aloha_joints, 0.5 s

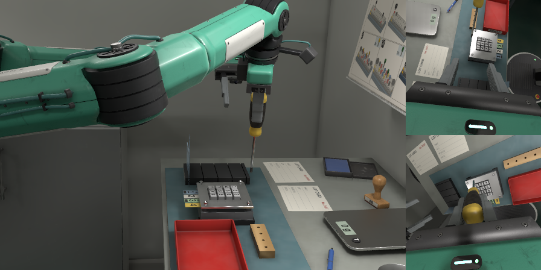R joints 103 17 -87 68 -74 86 -116, 705 -20 254, 5 28 -96, -21 -94 -28, 29. L joints 79 38 -58 75 111 -86 -53, 700 169 226, -1 -70 -71, -100 1 0, 55. Torso joints 489. Base. Camera 485 -1105 559, 10 95 -31, 100 -9 3
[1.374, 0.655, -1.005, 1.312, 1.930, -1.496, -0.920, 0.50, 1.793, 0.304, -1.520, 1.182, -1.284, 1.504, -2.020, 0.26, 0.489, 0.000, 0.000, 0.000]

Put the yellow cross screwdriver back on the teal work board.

[1.460, 0.466, -1.041, 1.225, 1.877, -1.459, -0.818, 0.50, 1.624, 0.376, -1.327, 1.191, -1.162, 1.298, -2.317, 0.17, 0.489, 0.000, 0.000, 0.000]
